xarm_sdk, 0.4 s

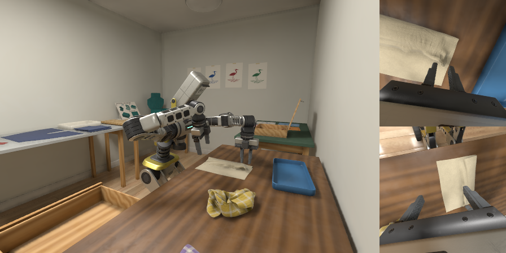R 309 -230 942, 6 30 -95, 0 96 30, 96. L 497 -109 859, 0 0 -100, 100 -2 0, 28. Base. Camera 669 -1086 1203, -45 88 -17, 89 46 0
right.set_servo_cartesian([308.6, -229.7, 941.5, 162.8, 3.2, 179.1])
right.set_gripper_position(741)
left.set_servo_cartesian([496.7, -108.8, 859.0, 179.9, 0.1, 88.9])
left.set_gripper_position(213)
base.move(0.0, 0.0, 0.0)

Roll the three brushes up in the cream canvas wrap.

right.set_servo_cartesian([315.9, -225.6, 939.6, 164.1, 2.4, 179.2])
right.set_gripper_position(660)
left.set_servo_cartesian([493.3, -100.9, 884.1, 184.9, 1.6, 96.5])
